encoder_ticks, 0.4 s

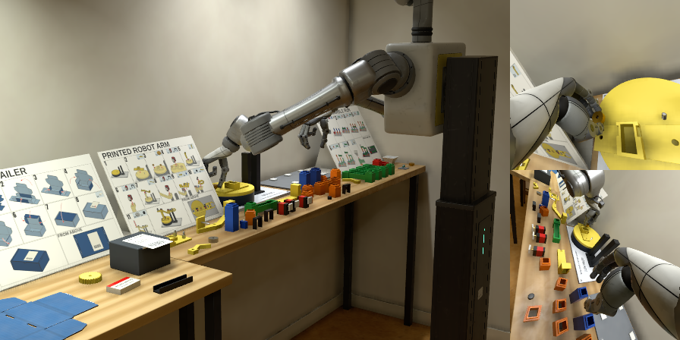R joints 30 51 -37 133 51 -74 20, 527 -157 192, 0 0 -100, 67 74 0, 43, tips 14 21 134, 26 80 135, 7 80 135, -11 43 71. L joints 47 45 -64 96 25 -80 92, 702 243 89, -1 -1 -100, -89 -46 1, 18, tips 16 -33 133, 26 -69 135, 6 -67 134, -11 -44 64. Torso joints 803. Base. Camera -758 2057 604, 57 -80 -20, -82 -58 0
2386,2624,1623,3566,2625,1201,2281,43,14,21,134,26,80,135,7,80,135,-11,43,71,2583,2556,1316,3146,2335,1142,3092,18,16,-33,133,26,-69,135,6,-67,134,-11,-44,64,803,0,0,2048

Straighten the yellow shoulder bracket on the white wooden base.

2388,2623,1623,3565,2626,1200,2281,43,14,21,134,26,80,135,7,81,135,-11,43,71,2619,2380,1398,2960,2356,804,3450,4,16,-38,133,25,-67,135,6,-64,133,-11,-45,63,802,0,0,2048
